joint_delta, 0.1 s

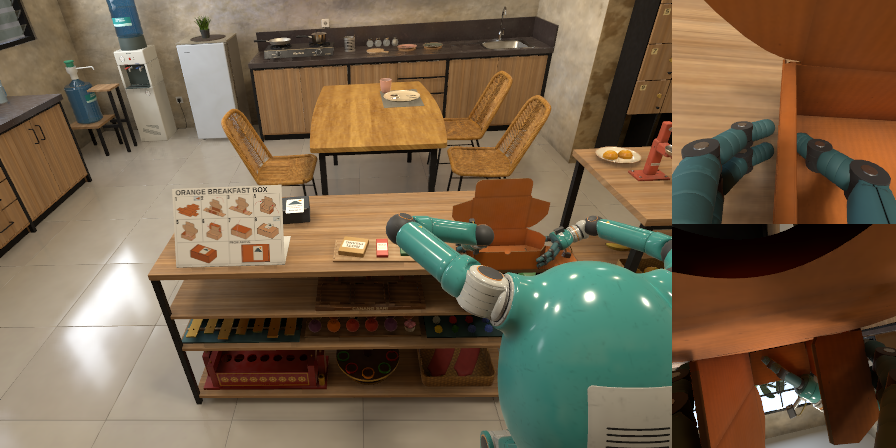R joints 82 54 -62 64 -31 67 4, 582 -89 827, -11 92 -38, -99 -6 15, 126, tips 0 -82 141, 12 77 145, -12 81 142. L joints 105 60 -90 114 -144 67 5, 614 126 830, 71 -4 -71, -2 -100 4, 15, tips 0 15 144, 12 -16 146, -12 -16 146. Torso joints 388. Base. Camera -726 520 1813, 84 6 -54, 3 -100 -6

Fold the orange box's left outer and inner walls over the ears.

R502498500496500502500500t500509504i500492503m500493503 L487492495491474498512505t500504501i500498500m500499500 B500500500
